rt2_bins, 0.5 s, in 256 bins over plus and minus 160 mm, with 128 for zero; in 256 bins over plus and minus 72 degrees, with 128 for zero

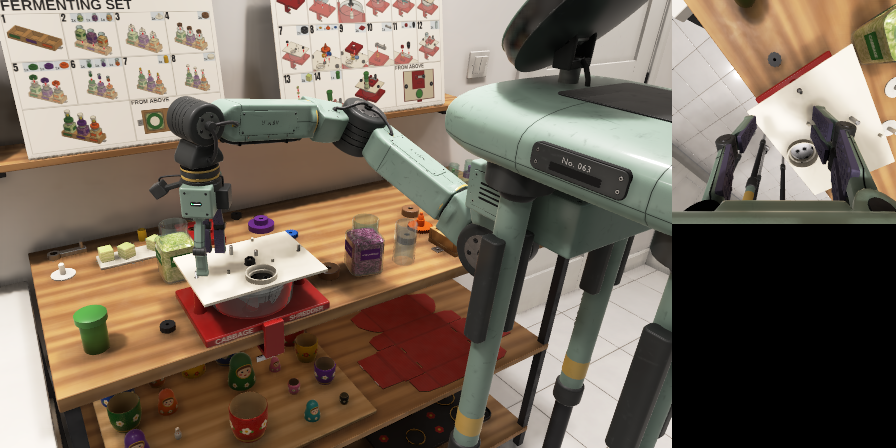R 481 452 156, 1 0 -100, 85 -53 1, 70. Base. Camera -340 696 632, 76 -47 -44, -52 -86 3

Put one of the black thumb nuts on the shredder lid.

0 144 186 78 127 129 152 107 128 128 128
